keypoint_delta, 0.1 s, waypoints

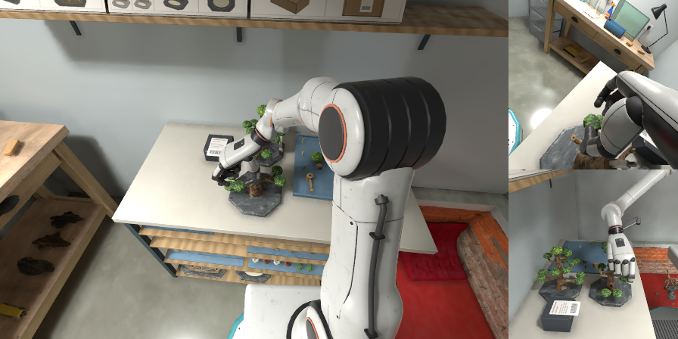R -58 642 477, 1 99 -12, -100 0 -5, 29, tips 23 32 156, 23 102 158, 9 62 102, -14 59 89, -31 57 79. Base. Camera 786, 0 76 65, 100 0 0

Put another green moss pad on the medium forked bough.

R608492460498500497490500514t500500500i500500500m500500503r500499504l501500505 B500500500
